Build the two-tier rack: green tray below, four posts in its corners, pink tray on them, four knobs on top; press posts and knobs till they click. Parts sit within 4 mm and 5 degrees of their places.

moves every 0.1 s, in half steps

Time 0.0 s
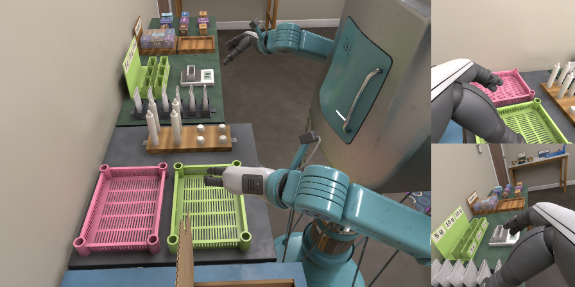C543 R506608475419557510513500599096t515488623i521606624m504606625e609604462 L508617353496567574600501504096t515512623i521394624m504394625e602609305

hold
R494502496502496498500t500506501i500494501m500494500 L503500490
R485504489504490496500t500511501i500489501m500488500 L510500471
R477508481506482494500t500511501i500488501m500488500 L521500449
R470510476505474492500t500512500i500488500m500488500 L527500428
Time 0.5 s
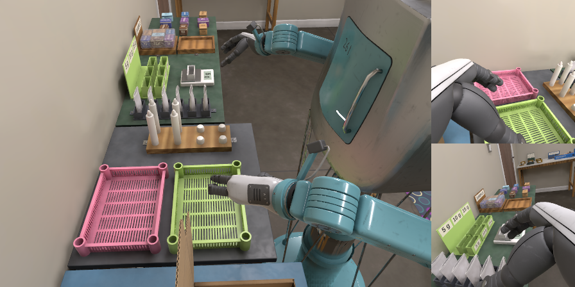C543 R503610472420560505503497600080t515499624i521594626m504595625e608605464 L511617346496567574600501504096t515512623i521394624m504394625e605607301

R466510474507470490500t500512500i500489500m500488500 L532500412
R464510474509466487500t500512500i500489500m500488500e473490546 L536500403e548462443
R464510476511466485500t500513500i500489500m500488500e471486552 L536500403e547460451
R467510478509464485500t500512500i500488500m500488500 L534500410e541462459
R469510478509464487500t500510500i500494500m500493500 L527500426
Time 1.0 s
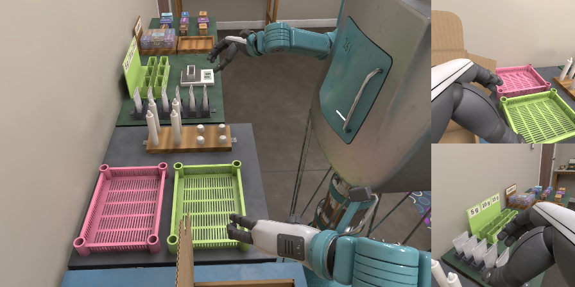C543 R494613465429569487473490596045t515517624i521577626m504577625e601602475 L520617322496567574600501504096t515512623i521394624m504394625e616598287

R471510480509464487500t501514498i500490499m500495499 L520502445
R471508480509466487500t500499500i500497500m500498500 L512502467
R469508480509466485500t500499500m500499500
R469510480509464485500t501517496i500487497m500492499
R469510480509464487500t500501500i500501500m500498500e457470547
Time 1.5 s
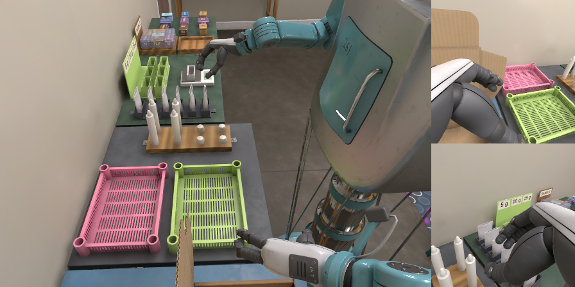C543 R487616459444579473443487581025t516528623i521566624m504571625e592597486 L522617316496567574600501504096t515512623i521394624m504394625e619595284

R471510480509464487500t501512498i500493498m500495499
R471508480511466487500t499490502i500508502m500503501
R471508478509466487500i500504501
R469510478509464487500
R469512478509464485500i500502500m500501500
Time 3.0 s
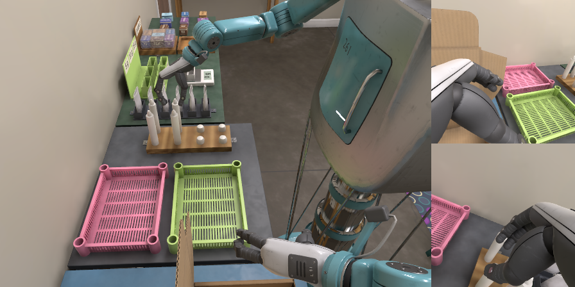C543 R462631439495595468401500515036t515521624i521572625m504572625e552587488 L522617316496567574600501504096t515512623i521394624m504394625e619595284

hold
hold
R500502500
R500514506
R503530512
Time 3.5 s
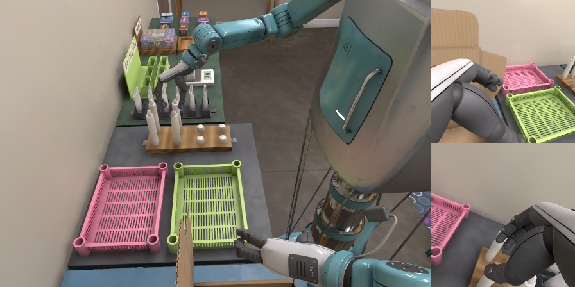C543 R462633439495595469401500515036t515521624i521572625m504572625e552588487 L522617316496567574600501504096t515512623i521394624m504394625e619595284

R503548516
R503562516e508506497
R503568512e505510492
R500566506
R500554500
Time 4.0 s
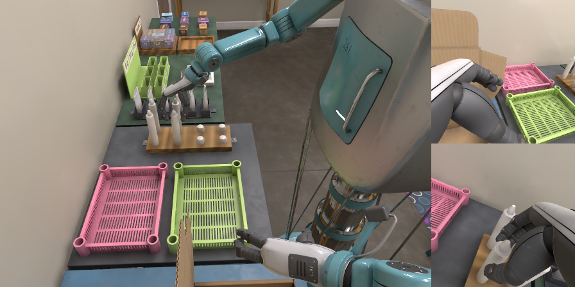C543 R462649442495595468401500515036t515521624i521572625m504572625e554591485 L522617316496567574600501504096t515512623i521394624m504394625e619595284

R500538500
R500520502
R500508500
hold
Rt500504500i500497500m500497500
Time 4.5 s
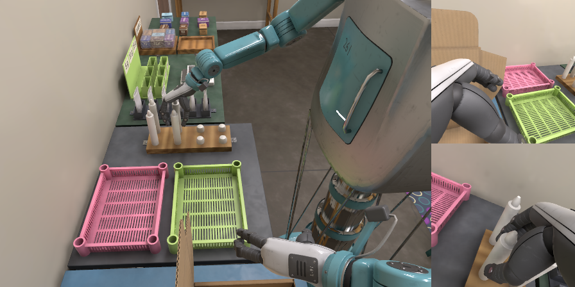C543 R462653442495595469401500515036t515521624i521572625m504572625e554592483 L522617316496567574600501504096t515512623i521394624m504394625e619595284

R500500500t500506500i500495500m500495500
Ri500495500m500495500
Rt500505500i500495500m500495500
Rt500504500i500495500m500495500
Rt500504500i500495500m500495500
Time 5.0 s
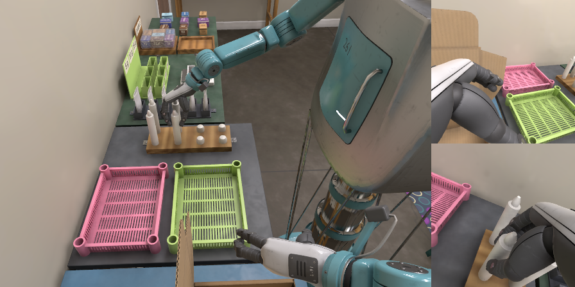C543 R462653442495595469401500515021t515528625i521565626m504565625e554592483 L522617316496567574600501504096t515512623i521394624m504394625e619595284

Rt500504500i500495500m500495500
Rt500499500m500500499
Rt501507498i500496499m500498499
Rt501515495i499492497m500496498
R500496500t502520494i499490496m500494498
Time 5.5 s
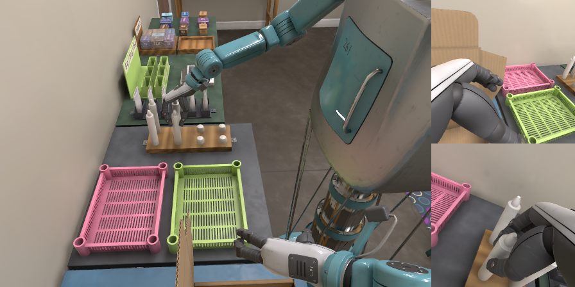C543 R462653442495595469401500515018t515530624i521562625m504564625e554592483 L522617316496567574600501504096t515512623i521394624m504394625e619595284

R500478500t501513496i499493497m500496498
R502458496t501512497
R514448473
R530448444500498500500
R545460419500494500500
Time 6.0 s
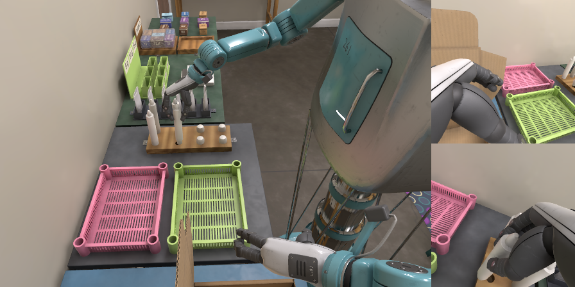C543 R465643436495595468401500515017t515530624i521562625m504564625e556592484 L522617316496567574600501504096t515512623i521394624m504394625e619595284

R552476404500490500500
R555488396500488500500
R557492396500486498500
R555494396500482498500e500522464
R555496396498480500500i500492498m501495499e498520462
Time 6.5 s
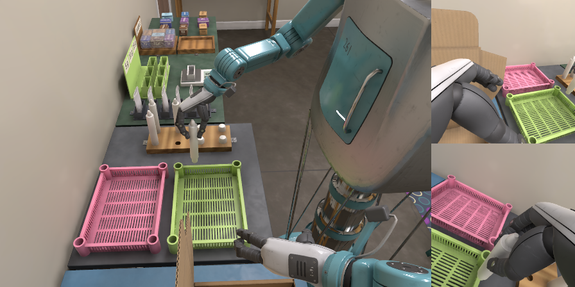C543 R481639408499595468400500502017t515530624i521562625m504564625e558598476 L522617316496567574600501504096t515512623i521394624m504394625e619595284

R555498396498480500500e499522456
R555498396500482500500m500496499e499522450
R555498396500482500500
R555498396500482500500
R555500396500482498500
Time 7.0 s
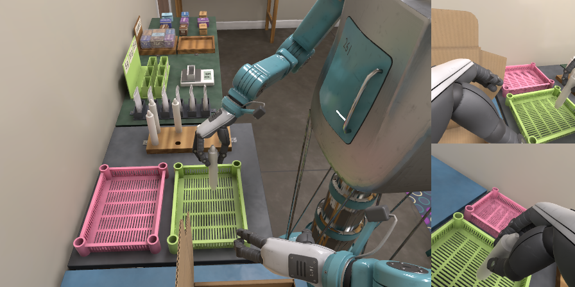C543 R496639381504595468401500486017t515530624i521562625m504564625e557604463 L522617316496567574600501504096t515512623i521394624m504394625e619595284

R555500396500482500500
R555500396498486500500
R556502398498488500500e503512428
R554502402e505508426
R550504411e511506427
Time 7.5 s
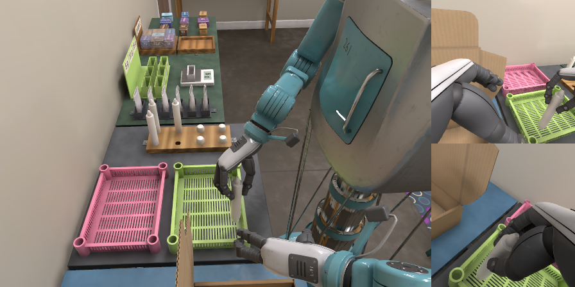C543 R510639355508595469403500476017t515530624i521562625m504564625e559608445 L522617316496567574600501504096t515512623i521394624m504394625e619595284

R539506429
R527508452
R512504475
R503502492
hold
hold
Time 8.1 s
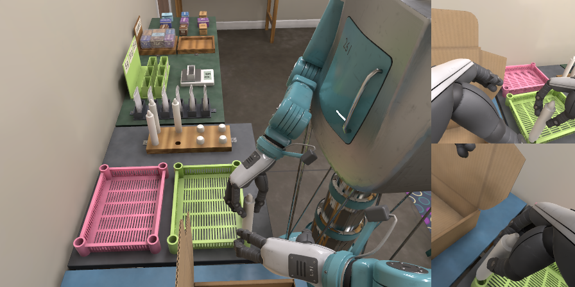C543 R515640346508595468403500476017t515530624i521562625m504564625e561608435 L522617316496567574600501504096t515512623i521394624m504394625e619595284

hold
R496490500508500495500
R494482498511500491500
R494484498510500493500t500512497m501495498
Rt500511497i499493498
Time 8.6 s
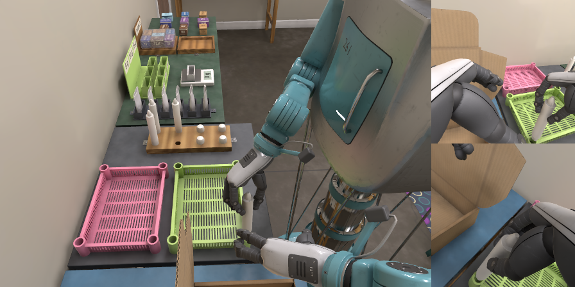C543 R514638346512596474403505476017t515530624i521562625m504564625e559607432 L522617316496567574600501504096t515512623i521394624m504394625e619595284

R500500500
hold
hold
R504500498499500510500
R508500495497500518500
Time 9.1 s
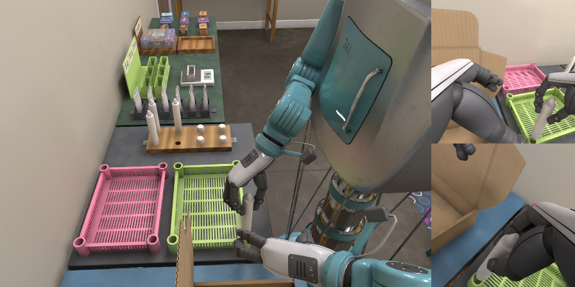C543 R514638346507596474403501476018t515530624i521562625m504564625e559607432 L522617316496567574600501504096t515512623i521394624m504394625e619595284

R508502495499500516500
hold
R498500500
hold
hold
hold
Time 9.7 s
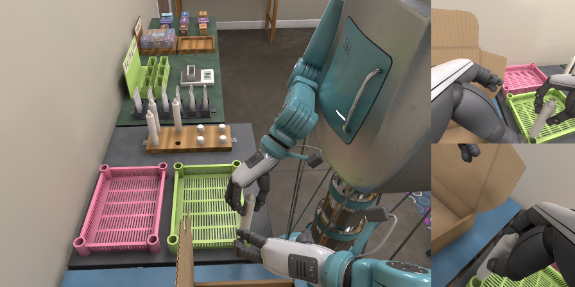C543 R514638345502596473403496476018t515530624i521562625m504564625e561608433 L522617316496567574600501504096t515512623i521394624m504394625e619595284

R506502504
R512506505
R510506503
R504506502
R502510500
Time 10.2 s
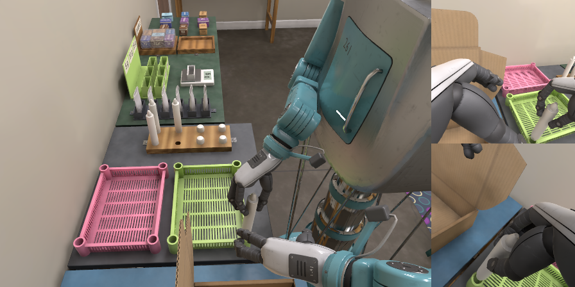C543 R516639346502596474403496476018t515530624i521562625m504564625e562608434 L522617316496567574600501504096t515512623i521394624m504394625e619595284

R502514500
R500516500
R500516500
R500512500
hold
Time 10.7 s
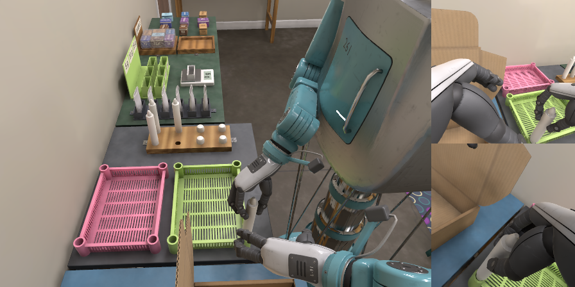C543 R516643346502596474403496476018t515530624i521562625m504564625e563609434 L522617316496567574600501504096t515512623i521394624m504394625e619595284

hold
hold
R500506500t501520493i500487496m500492497
R500514500t503531487i499480492m500488495
R500518500t503532486i499479491
R500518500t503533486i499479491m501487494
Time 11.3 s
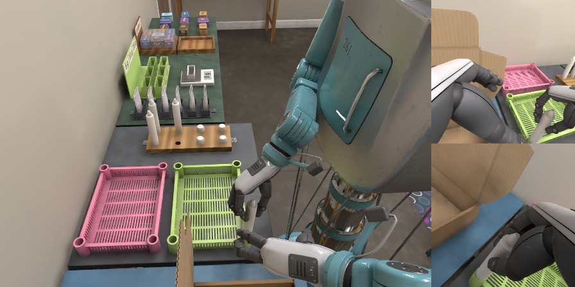C543 R516645346502596474403496476016t515531624i521561625m503563625e563609434 L522617316496567574600501504096t515512623i521394624m504394625e619595284

R500518500t503532486
R500518500
R500518500
R502522502t504535483i496478490m501484493e496500504
Rt505539480i495475488m501482492
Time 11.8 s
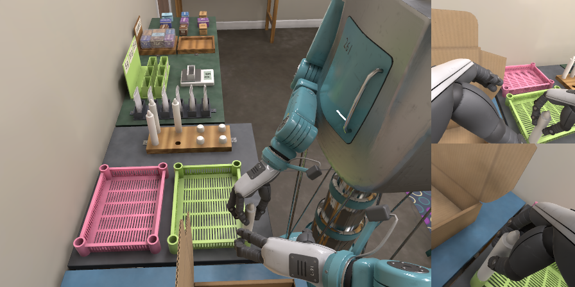C543 R516647346502596473403495476014t515532623i524560625m504564625e563609434 L522617316496567574600501504096t515512623i521394624m504394625e619595284

R500520504502500498500t505542476i495473486m501481491
Rt506543476i495472486m501483493
hold
hold
R502524506t506545472i496471484m501482492
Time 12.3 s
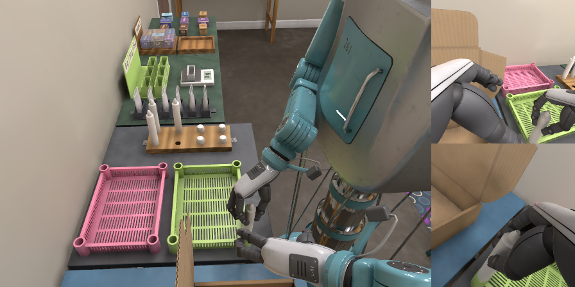C543 R516648345502596472403495476013t516533623i523559625m504564624e563609434 L522617316496567574600501504096t515512623i521394624m504394625e619595284

R502528506i496470483m501481492
R502532506
R504534506
R504534506
L498500498
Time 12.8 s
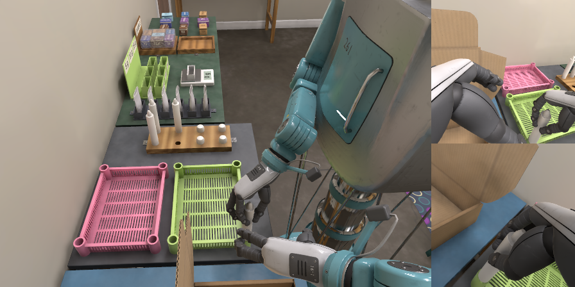C543 R516650346502596473403495476000t519543620i521551621m502561623e563609434 L522617316496567574600501504096t515512623i521394624m504394625e619595284

hold
Rt506532479i498474486m501494499
Rt499489506i500506503m500508506
Rt499492507i500503503m500505507
Rt499493506i500500502m500503505
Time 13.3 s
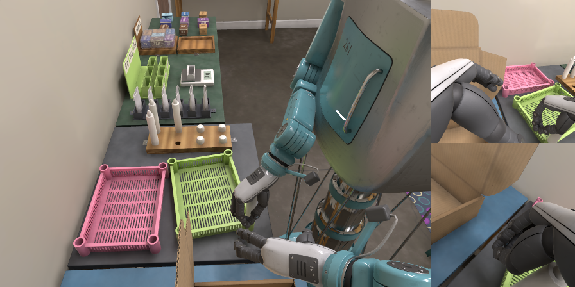C543 R516652346503596473403496476000t516544622i521557625m504553623e564609435 L522617316496567574600501504096t515512623i521394624m504394625e619595284

Rt500499503i500497501m500498502
Rt500493500i500502500m500506500
Rt500487500i500509500m500512500
Rt500482500i500515500m500518500
Rt500484500i500514500m500515500
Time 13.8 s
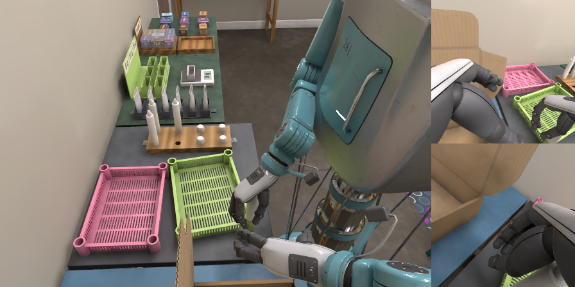C543 R516652346503596473403496476016t515531625i521563626m504563625e564609435 L522617316496567574600501504096t515512623i521394624m504394625e619595284

hold
hold
hold
hold
hold
R500498500
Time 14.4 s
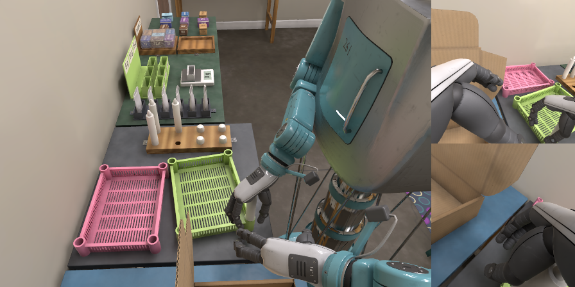C543 R516652346503596473403496476035t515521624i521572626m504572625e564609435 L522617316496567574600501504096t515512623i521394624m504394625e619595284

hold
hold
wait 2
R500494500
R500476500
R496454502
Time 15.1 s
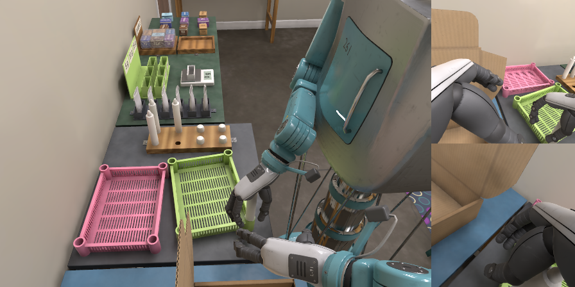C543 R516649346503596473403496476036t515521624i521572626m504572625e563609435 L522617316496567574600501504096t515512623i521394624m504394625e619595284

R487432513
R470426528
R447444550500502500500
R428466567500504498500e459488547
R417484578498508498500e459486555
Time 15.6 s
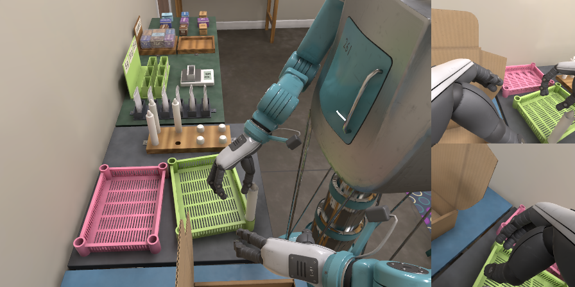C543 R504635357502596473403496478036t515521624i521572626m504572625e557607441 L522617316496567574600501504096t515512623i521394624m504394625e619595284

R415492578498510500500e467484552
R417494578498512500500
R417496580498514498500
R417496580498514498500
R419496581498514498500
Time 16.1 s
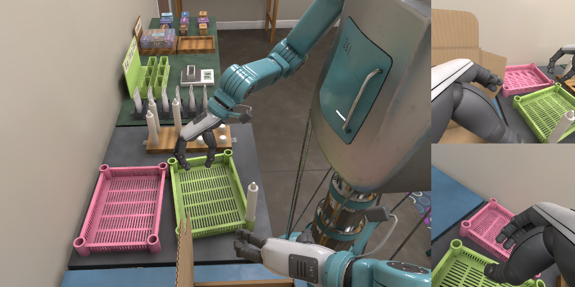C543 R482634378501596471401497489036t515521624i521572626m504572625e550603453 L522617316496567574600501504096t515512623i521394624m504394625e619595284

R421494585498516500500
R428494589498516500500
R434494590496516498500e483478545
R438496594496516498500
R440496598498516498500
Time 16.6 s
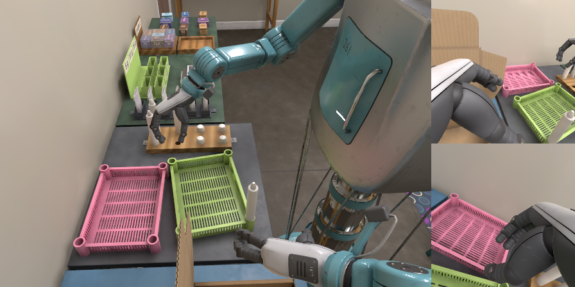C543 R466632399498595468400498502036t515521624i521572626m504572625e545598463 L522617316496567574600501504096t515512623i521394624m504394625e619595284

R444494600498514500500
R446494602498514500500
R446496602498512498500
R446498602498512498500
R448508598498510500500
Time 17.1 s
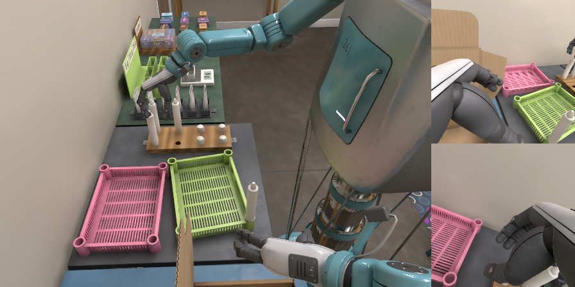C543 R450631428495594466401500514036t515521624i521572626m504572625e542592473 L522617316496567574600501504096t515512623i521394624m504394625e619595284

R452530591500508500500
R459556577500506500500
R473578550
R488586525
R497572508
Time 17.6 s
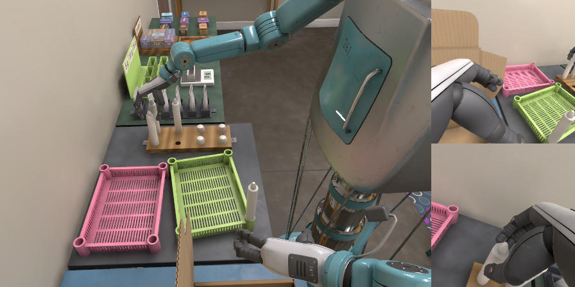C543 R442648442494594466402500518036t515521624i521572626m504572625e539590471 L522617316496567574600501504096t515512623i521394624m504394625e619595284

R500550500
R500524498
R500508500
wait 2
Rt500506500i500496500m500496500
Rt500507500i500495500m500495500
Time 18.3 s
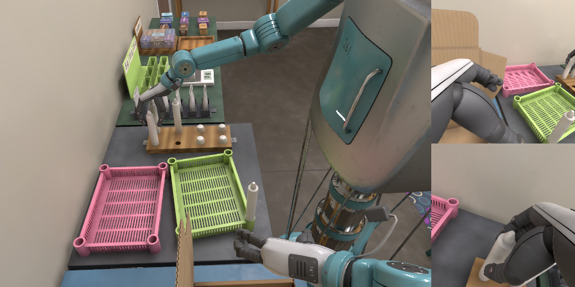C543 R442653442494594466402500518034t515522625i521571626m504572625e539591469 L522617316496567574600501504096t515512623i521394624m504394625e619595284

Ri500495500m500495500
Rt500505500i500494500m500495500
Rt500505500i500494500m500495500
Ri500494500m500495500
Rt500499500i500499500m500494500
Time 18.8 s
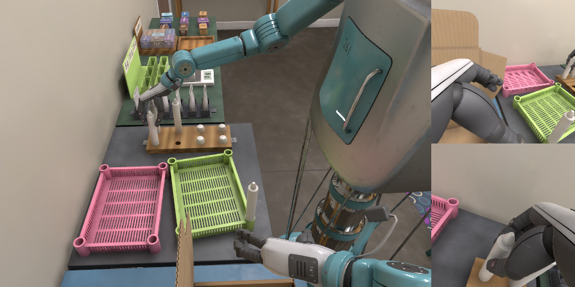C543 R442653442494594466402500518020t515529625i521564626m504565626e539591469 L522617316496567574600501504096t515512623i521394624m504394625e619595284

Rt501506498i500496499m500498499
Rt501514496i499492497m500497498
Rt502521493i499489496m500497497
R500494500i499489496m500495498
R500478500i499488496m500494498
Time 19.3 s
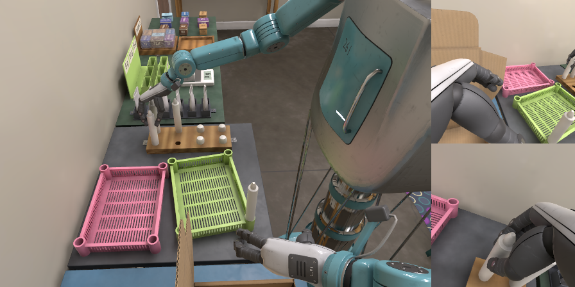C543 R442652442494594466402500518017t515531624i521563625m504564625e539591469 L522617316496567574600501504096t515512623i521394624m504394625e619595284

R502458494
R502442476e503492518
R507440449
R509454419500498500500
R511474399500496500500
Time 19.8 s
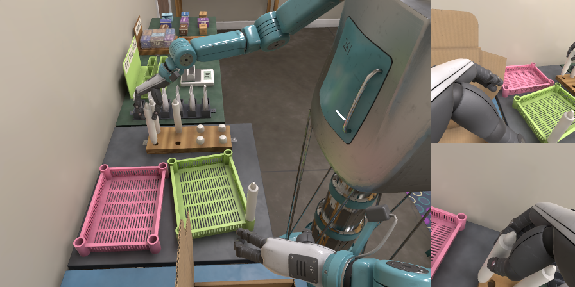C543 R444640432494594466402500517017t515531624i521563625m504564625e539590470 L522617316496567574600501504096t515512623i521394624m504394625e619595284

R513484391500494500500
R513490391500492500500
R517492391500492500500
R521494392500492500500
R527494394498492500500t501517495i500487496
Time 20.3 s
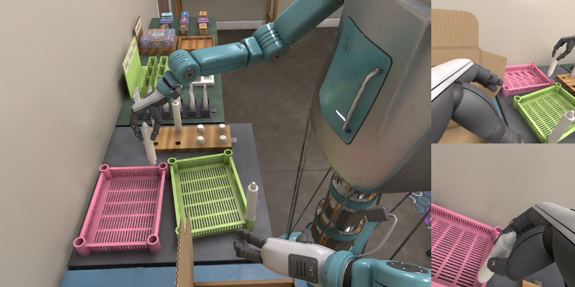C543 R447637407496594466401500512017t515531624i521563625m504564625e537594456 L522617316496567574600501504096t515512623i521394624m504394625e619595284

R531494396498492500500e497506450
R537494397500492500500e499506450
R542494399500492500500e501508448
R548496401500492498500e507510447
R550494403500494500500e511510447
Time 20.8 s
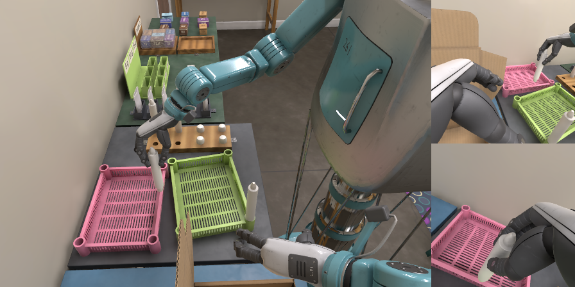C543 R458636377499594465400500504017t515531624i522562625m504563625e537596443 L522617316496567574600501504096t515512623i521394624m504394625e619595284

R554496404500496500500e512508445
R554500406500496500500t501514496i499490497m501495498
R550506413t500512496i499492497m501496498e505498456
R543516427e492490470
R529524452t500513496i499491497e487488487
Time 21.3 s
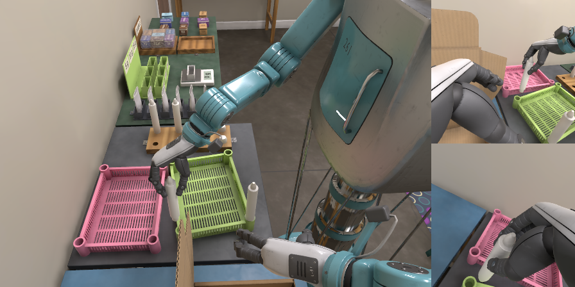C543 R470636356499594466400500502018t515530624i521562625m504564625e539596431 L522617316496567574600501504096t515512623i521394624m504394625e619595284

R514526475t501515496i499490497m500495498e490490495
R505518492t502516495e494496500
hold
Rt502516496
hold
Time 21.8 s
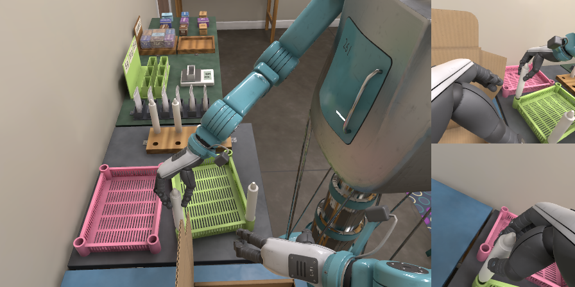C543 R473640351499594466400500502017t514530624i521562625m504564625e537595430 L522617316496567574600501504096t515512623i521394624m504394625e619595284

hold
R500502500
R498506500502500498500e490492499
R498510498e486488499
R498512500t502517494i500488496m500494498e488490501
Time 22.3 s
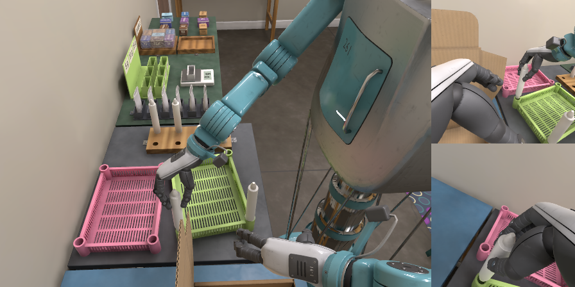C543 R473641351500594466400501502017t514531624i521563625m504564625e536594430 L522617316496567574600501504096t515512623i521394624m504394625e619595284

R500514500e492494503
R500518502t502518494e494496502
R500520502m501494498e496498500
hold
hold
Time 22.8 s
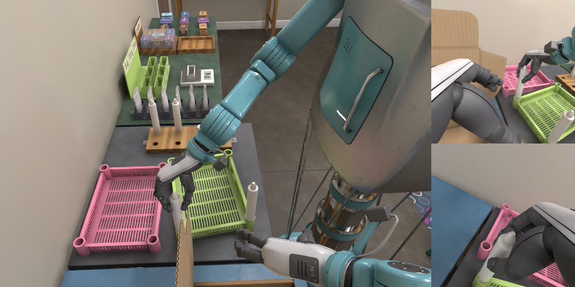C543 R473643351500594466400501502017t515531624i522562625m504563625e534593431 L522617316496567574600501504096t515512623i521394624m504394625e619595284

Rt500514496i499490497m500495498
Rt500512497i499491498m500496499
hold
R500500500t501514496i499491497
R500506500t503525491i499484494m501491497
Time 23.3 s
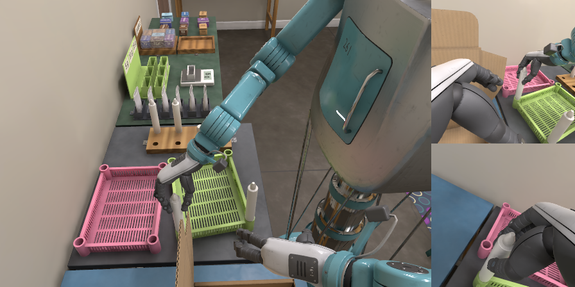C543 R473644351500594466400501502018t514530624i522562626m504564625e534593430 L522617316496567574600501504096t515512623i521394624m504394625e619595284

R500512500t505536483i498476489m501487494e496496500
R502518500t505537483e494494500
R500520500t505537483i499475489m500486494e494494500
R500524502t506538481i501474488e496496498
R500532504t506543477i502471486m501485494e496498496
